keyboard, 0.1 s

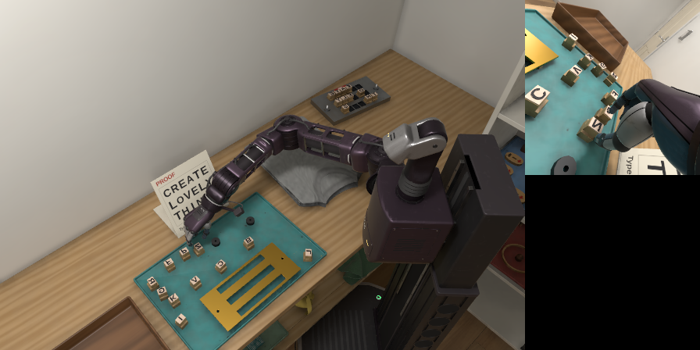R -183 1180 750, -12 99 -9, -76 -15 -63, 21, tips 13 16 105, 13 63 105, 5 37 62, -9 34 55, -18 33 50. Base. Camera 1246, 0 76 65, 100 -1 0

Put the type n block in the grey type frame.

> f1 s1
